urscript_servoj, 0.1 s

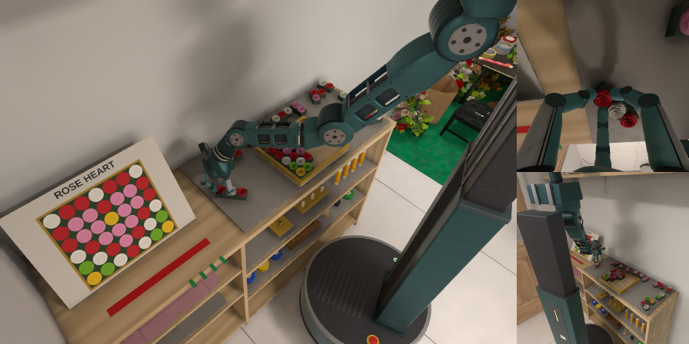R joints -16 28 53 17 -44 154, 566 165 805, 0 0 -100, -82 -57 0, 25, tips 0 -20 152, 18 11 152, -18 11 152. Torso joints 760. Base. Camera 129 765 1731, 29 -58 -76, -89 -45 0
servoj([-0.2853, 0.4934, 0.9254, 0.2904, -0.7697, 2.6841])
rq_move(211)
set_thumb([0.000, -0.020, 0.152])
set_index([0.018, 0.011, 0.152])
set_middle([-0.018, 0.011, 0.152])
set_torso([0.760])
set_base([0.000, 0.000, 0.0000])

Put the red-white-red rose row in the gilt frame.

servoj([-0.2855, 0.4887, 0.9453, 0.2855, -0.7833, 2.6905])
rq_move(237)
set_thumb([0.000, -0.005, 0.144])
set_index([-0.001, -0.001, 0.141])
set_middle([0.001, 0.000, 0.141])
set_base([0.000, 0.000, -0.0001])
